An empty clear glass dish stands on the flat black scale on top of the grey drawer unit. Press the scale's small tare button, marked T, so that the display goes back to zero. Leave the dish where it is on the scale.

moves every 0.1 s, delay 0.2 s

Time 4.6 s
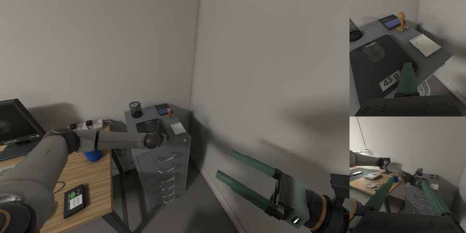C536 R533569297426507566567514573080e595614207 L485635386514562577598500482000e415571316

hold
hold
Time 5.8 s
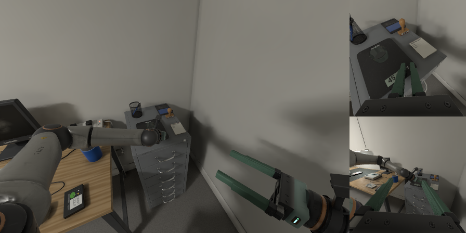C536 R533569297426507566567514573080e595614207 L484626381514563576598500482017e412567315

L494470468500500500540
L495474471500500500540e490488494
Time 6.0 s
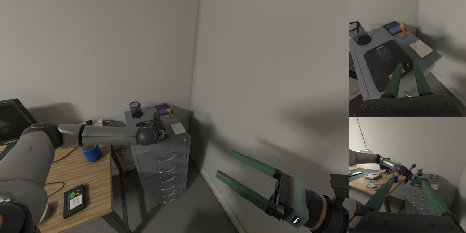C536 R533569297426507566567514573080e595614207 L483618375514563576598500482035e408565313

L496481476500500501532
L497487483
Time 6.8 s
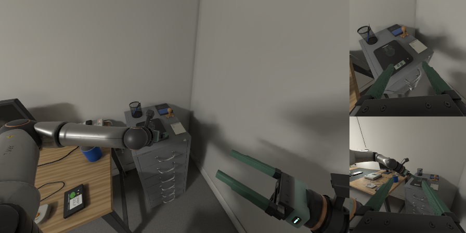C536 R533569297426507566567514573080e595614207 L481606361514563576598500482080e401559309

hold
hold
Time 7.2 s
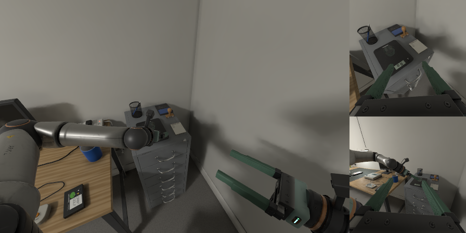C536 R533569297426507566567514573080e595614207 L481606361514563576598500482080e401559309

hold
hold
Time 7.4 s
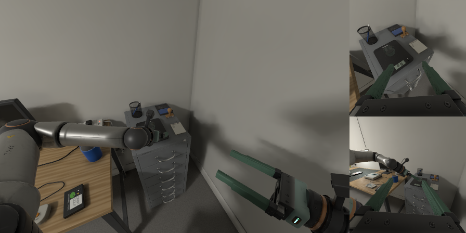C536 R533569297426507566567514573080e595614207 L481606361514563576598500482080e401559309

done
